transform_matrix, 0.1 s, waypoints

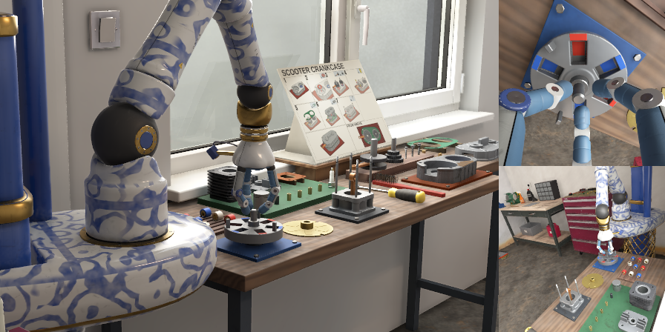R 419 241 82, 0 1 -100, 93 38 0, 25, tips 0 -20 146, 19 10 146, -18 10 147. Base. Camera -354 -1316 567, 43 88 -22, 90 -44 1
matrix: -0.379 0.925 -0.005 0.419 0.925 0.379 0.009 0.241 0.010 -0.001 -1.000 0.082; gripper: 0.025; thumb: 0.000 -0.020 0.146; index: 0.019 0.010 0.146; middle: -0.018 0.010 0.147
base: 0.000 0.000 0.000

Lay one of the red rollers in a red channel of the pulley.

matrix: -0.377 0.925 -0.041 0.427 0.922 0.379 0.081 0.280 0.091 -0.007 -0.996 0.091; gripper: 0.032; thumb: 0.000 -0.024 0.146; index: 0.022 0.012 0.146; middle: -0.021 0.012 0.147
base: 0.000 0.000 -0.001
